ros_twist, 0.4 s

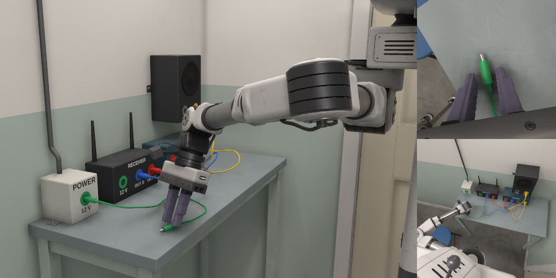R 600 259 24, 12 36 -93, 95 -32 -1, 24. Base. Camera 130 992 398, 45 -87 -22, -89 -46 0

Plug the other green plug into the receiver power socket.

twist: {linear: {x: 0.004, y: 0.006, z: -0.018}, angular: {x: 0.00, y: 0.00, z: 0.00}}
gripper: {position: 0.024}
cmd_vel: {linear: {x: 0.000, y: 0.000}, angular: {z: 0.000}}
